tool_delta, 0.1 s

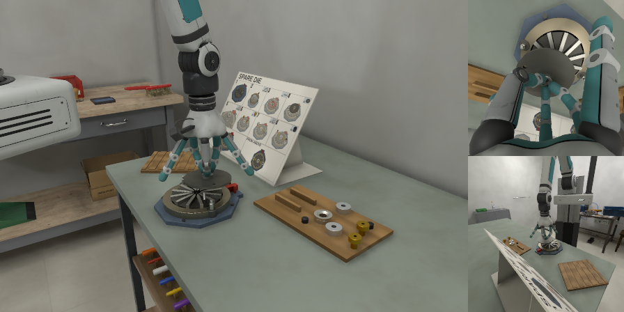R -73 339 758, 1 100 0, -9 0 100, 11, tips 0 -13 143, 100 -33 140, 6 11 144, -9 11 145, -98 -32 141. Base. Camera 433, -1 37 93, 100 3 0

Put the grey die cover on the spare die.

R527501505500500501489t500522483i500500500m488482485r514483485l500500499 B500500500
